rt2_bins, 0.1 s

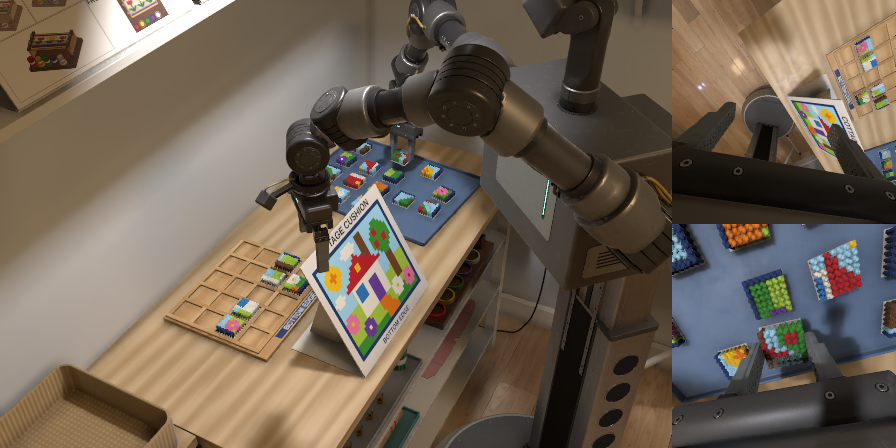R 69 -783 66, 0 -1 -100, 56 -83 1, 49. L 535 -19 436, 0 0 -100, 0 -100 0, 110. Base. Camera 786 1043 1330, -21 -76 -61, -96 29 -3

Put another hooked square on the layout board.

0 146 138 129 127 129 116 164 128 128 128 128 128 128 0 128 128 128
